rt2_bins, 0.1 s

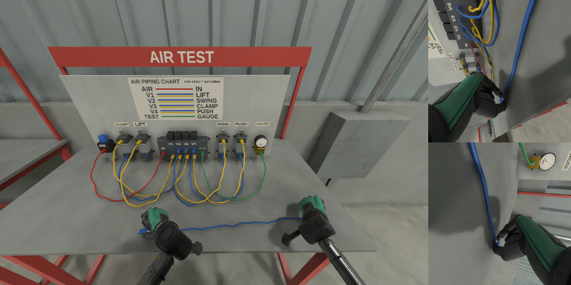R 421 -400 863, 6 -77 -64, 100 8 0, 3, tips 15 33 124, 16 58 126, 7 44 74, -10 40 66, -21 39 59. L 369 237 863, -5 76 -65, -100 -7 0, 3, tips 15 -33 125, 16 -59 127, 7 -43 74, -10 -40 66, -21 -39 59. Base. Head 0 30. Camera 115 0 1395, 84 0 -54, 0 -100 0

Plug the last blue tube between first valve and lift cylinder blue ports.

0 128 128 129 128 128 128 255 128 130 127 129 126 127 128 128 128 128 128 128 128 128 128 128 128 129 128 128 128 255 128 124 127 129 132 127 128 128 127 128 128 126 128 128 127 128 128 128 128 128
